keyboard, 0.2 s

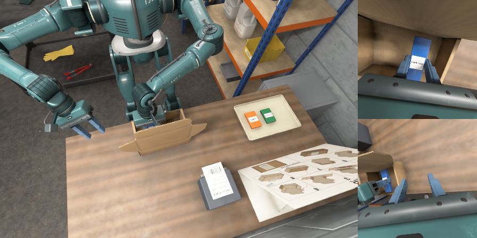R -289 628 260, 42 87 -27, -90 35 -26, 50. L -91 701 303, 4 99 -14, -96 0 -29, 35. Base. Camera 1623, 2 89 45, 100 -2 0

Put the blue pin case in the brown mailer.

L> f26 x9
